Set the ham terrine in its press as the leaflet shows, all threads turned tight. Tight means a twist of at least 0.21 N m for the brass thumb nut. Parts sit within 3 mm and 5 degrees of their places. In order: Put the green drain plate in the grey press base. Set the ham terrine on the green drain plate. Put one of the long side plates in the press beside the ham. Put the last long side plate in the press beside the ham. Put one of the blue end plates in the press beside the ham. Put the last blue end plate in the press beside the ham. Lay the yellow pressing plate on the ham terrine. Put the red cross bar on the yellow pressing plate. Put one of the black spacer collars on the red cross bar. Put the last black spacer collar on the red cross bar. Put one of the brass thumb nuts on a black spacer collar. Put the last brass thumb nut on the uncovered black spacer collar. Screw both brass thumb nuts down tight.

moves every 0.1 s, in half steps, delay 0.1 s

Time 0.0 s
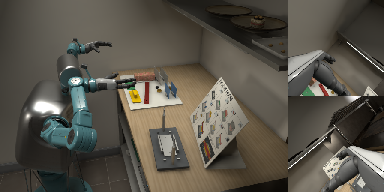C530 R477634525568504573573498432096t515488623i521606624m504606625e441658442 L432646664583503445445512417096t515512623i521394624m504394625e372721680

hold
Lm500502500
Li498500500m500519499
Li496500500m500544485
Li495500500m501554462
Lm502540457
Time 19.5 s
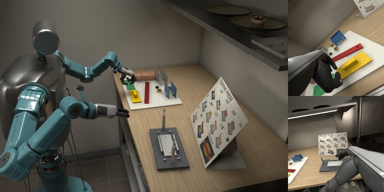C530 R467655484513564575599500484096t515488623i524605624m506606625e386667418 L472700639500600501406500466011t517472607i518435608m506456574e398693661

L498486576500508500500t497516505i497482507
L497494590498508499500t498516512i499485512
L495502594498510499500
L495512594500510500500t498505506i500496505
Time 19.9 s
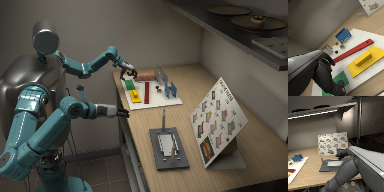C530 R467655484513564575599500484096t515488623i524605624m506606625e386667418 L471698656500600500404500472041t515492618i515414619m506456574e390689669

L496520586500508500500t500501501i500499501
L498526570500506500500
L499528549500504500500t501501500
L499526525
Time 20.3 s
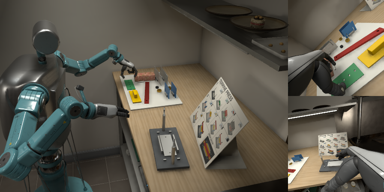C530 R467655484513564575599500484096t515488623i524605624m506606625e386667418 L471703671500600499403500477043t515493619i515413620m506456574e383687672

L499520508
L499512502
hold
hold
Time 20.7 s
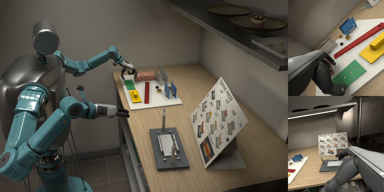C530 R467655484513565575599500484096t515488623i524605624m506606625e386667418 L471706673500600500403500477044t515493619i515413620m506456574e382688672

L501522498
L501544496
L501550498502502501500
L502542501
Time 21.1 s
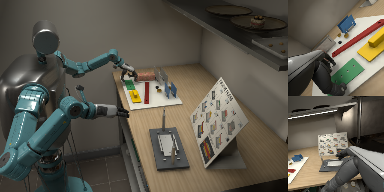C530 R467655484513565575599500484096t515488623i524605624m506606625e386667418 L471713672500600500403500477044t515493619i515413620m506456574e380691670

L503534499500500500500
L501526498
L500520500
L500514500
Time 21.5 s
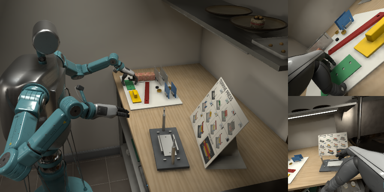C530 R467655484513564575599500484096t515488623i524605624m506606625e386667418 L471718672500600500403500477044t515494619i515413620m506456574e379693669

L500514500
hold
hold
L500516500t500495494i500506492
L500518500t501488488i501511488
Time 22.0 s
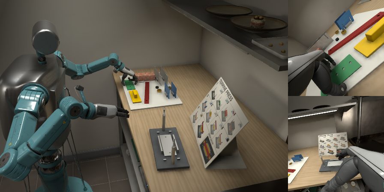C530 R467655484513564575599500484096t515488623i524605624m506606625e386667418 L471718672500600500403500477044t515494619i515414620m506456574e379693669

L500518500t501488493i500507496
L500512500t500496500i500502501m500500499
Lm500500497
Lt500496499i501504499
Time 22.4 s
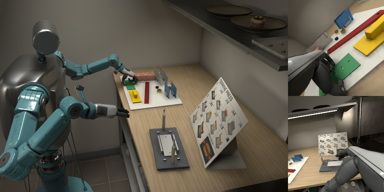C530 R467655484513564575599500484096t515488623i524605624m506606625e386667418 L471719672501600500403501477032t515485612i515421613m506456573e379693669

Lm500500497
Lt500498499i500503499m500500497
hold
hold
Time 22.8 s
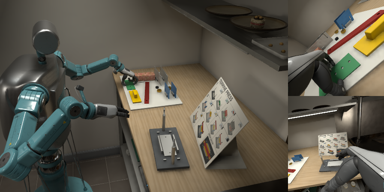C530 R467655484513564575599500484096t515488623i524605624m506606625e386667418 L471720672501600500403501477032t515486611i515421612m506456569e379693669

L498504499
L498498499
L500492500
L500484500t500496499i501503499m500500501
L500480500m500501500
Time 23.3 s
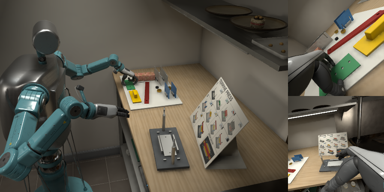C530 R467655484513565575599500484096t515488623i524605624m506606625e386667418 L471719672500600500403500477032t515486611i515421612m506456569e379693669

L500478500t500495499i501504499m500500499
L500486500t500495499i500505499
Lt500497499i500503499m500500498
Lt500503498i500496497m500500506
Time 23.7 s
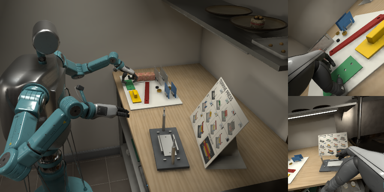C530 R467655484513565575599500484096t515488623i524605624m506606625e386667418 L471715672500600500403500477025t515481610i516426611m506456568e380692670

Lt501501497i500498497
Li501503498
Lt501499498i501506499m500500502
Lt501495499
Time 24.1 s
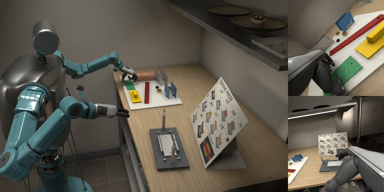C530 R467655484513565575599500484096t515488623i524605624m506606625e386667418 L471715672500600500403500477025t516482607i517426608m506456574e380692670

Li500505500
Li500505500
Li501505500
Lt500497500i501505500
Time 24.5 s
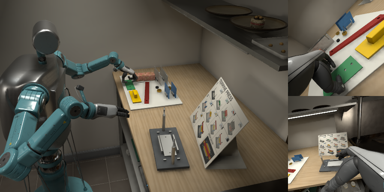C530 R467655484513565575599500484096t515488623i524605624m506606625e386667418 L471715672500600500403500477017t517477606i517433607m506456574e380692670

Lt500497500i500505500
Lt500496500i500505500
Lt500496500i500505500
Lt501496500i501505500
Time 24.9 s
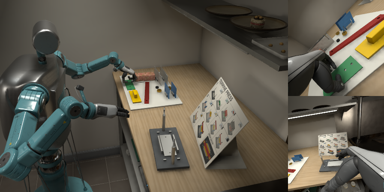C530 R467655484513565575599500484096t515488623i524605624m506606625e386667418 L471715672500600500403500477010t517473606i518439608m506457574e380692670

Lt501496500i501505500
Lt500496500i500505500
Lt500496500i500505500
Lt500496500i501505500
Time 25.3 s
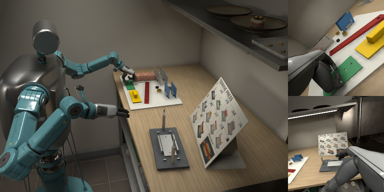C530 R467655484513565575599500484096t515488623i524605624m506606625e386667418 L471715672500600500403500477002t518468606i519445608m506457574e380692670

Lt500496500
Lt500499500i499493500
Lt500507501i498487500
Lt499511500i497483500
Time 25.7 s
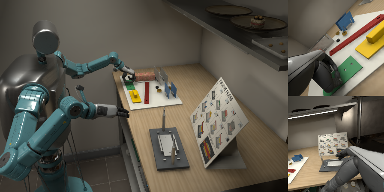C530 R467655484513565575599500484096t515488623i524605624m506606625e386667418 L471715672500600500403500477000t518465607i519444608m506456574e380692670

Lt499515500i498483499
Lt498514504i498483505
Lt497516511i499486511
Lt498513511i499491510
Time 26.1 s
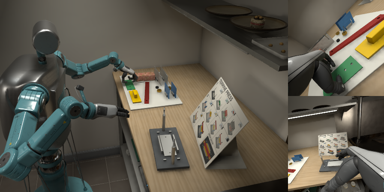C530 R467655484513565575599500484096t515488623i524605624m506606625e386667418 L471715672500600500403500477028t516482610i516421611m506456574e380692670

Li499494506
Li500497502
hold
hold
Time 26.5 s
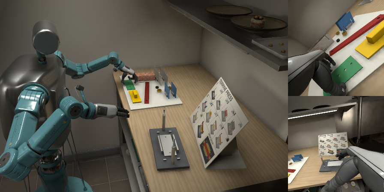C530 R467655484513565575599500484096t515488623i524605624m506606625e386667418 L471715672500600500403500477043t515493619i515413620m506456574e380692670

hold
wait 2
L498510499500498500500
L498518499
L498520499500498500500
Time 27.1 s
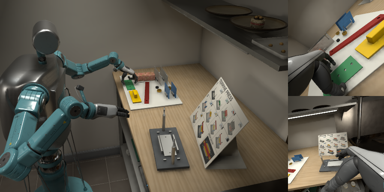C530 R467655484513565575599500484096t515488623i524605624m506606625e386667418 L471717672500600500403500476043t515493619i515413620m506456574e379692669

L500516500
L500514500t501500500
hold
Lt501500501
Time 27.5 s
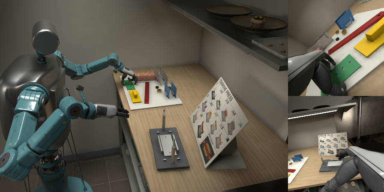C530 R467655484513564575599500484096t515488623i524605624m506606625e386667418 L471718672500600500403500476043t515493619i516413620m506456574e379693669

L500514500
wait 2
L500518500t501496494i500506492
L500520500t502489487i501511488
L500520500t501489490i500508493
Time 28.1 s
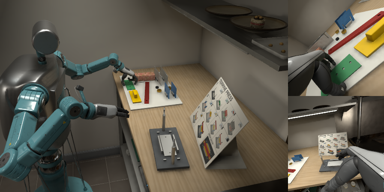C530 R467655484513564575599500484096t515488623i524605624m506606625e386667418 L471719672499600500403499476038t515491616i516418615m506456574e379693669

L502514501t500496499i500503500m500500499
Lt499499503m500500497
Lt499498503i500504502
Lt499499502i500502501m500500497
